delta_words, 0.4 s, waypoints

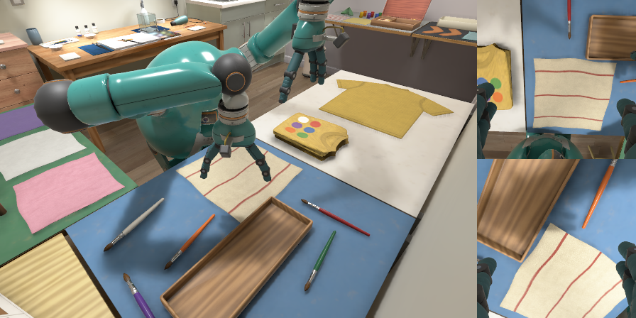R -11 408 455, 1 100 0, -99 1 16, 126, tips 0 -75 146, 12 74 147, -12 74 147. L 150 259 599, 0 100 0, -69 0 -72, 126, tips 0 75 145, 12 -74 147, -12 -74 147. Base. Camera 576, -1 63 78, 100 1 0

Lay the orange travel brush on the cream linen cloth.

R right 0t500500500i500500500m500500500 L right 0 tipaway 0 B510486499
